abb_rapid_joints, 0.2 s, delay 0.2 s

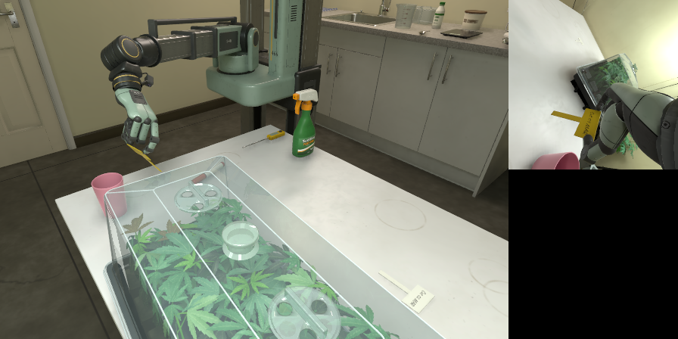R joints -30 96 108 147 32 -64 -83, 665 448 185, 40 9 -91, -16 99 3, 35, tips 17 12 111, 15 81 111, 6 45 62, -10 43 56. Torso joints 532. Camera 886 1164 566, -53 -66 -53, -78 63 0
MoveAbsJ [-29.5,96.2,107.8,147.0,31.9,-63.9,-83.4], vmax, fine, tool0;
g_MoveTo 35.2;
Set_thumb [16.9,12.5,110.7];
Set_index [15.1,80.8,110.6];
Set_middle [6.2,44.7,62.3];
Set_ring [-10.0,43.3,55.6];
Set_torso [532.5];

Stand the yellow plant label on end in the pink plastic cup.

MoveAbsJ [-26.0,95.3,96.0,134.6,35.2,-50.1,-102.6], vmax, fine, tool0;
g_MoveTo 20.3;
Set_thumb [17.1,19.3,109.7];
Set_index [15.4,74.7,109.5];
Set_middle [6.2,44.7,62.2];
Set_ring [-9.9,43.4,55.6];
